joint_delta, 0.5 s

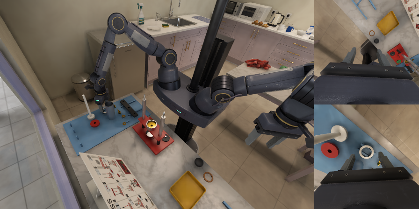R joints 20 49 -1 95 -34 33 57, 469 -339 49, 0 0 -100, -77 -64 0, 72. L joints -56 -39 -53 108 -51 98 43, 253 441 365, 0 0 -100, 65 -76 0, 63. Torso joints 590. Base. Camera 713 362 762, -53 -48 -70, -73 67 9

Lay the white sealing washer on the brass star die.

R502536489487495474504500 B500500500
